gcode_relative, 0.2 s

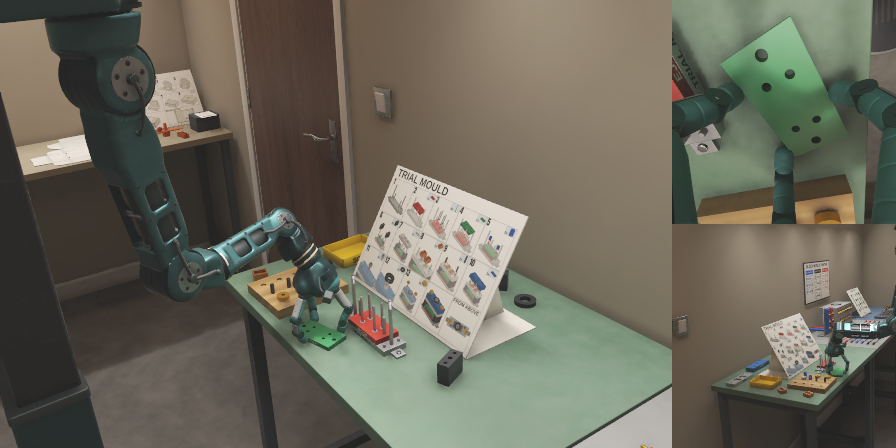R 422 50 15, 0 0 -100, -69 73 0, 74, tips 0 -45 153, 42 24 153, -36 21 152. Base. Camera -147 -954 746, 49 78 -39, 83 -55 -7

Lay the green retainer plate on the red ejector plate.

G91 G1 X0.0 Y0.0 Z0.0 A0.0 B0.0 C0.0 S38.1
M100 (thumb) 0.0 17.1 -4.0
M100 (index) -21.6 -12.7 -5.4
M100 (middle) 19.7 -12.4 -5.9
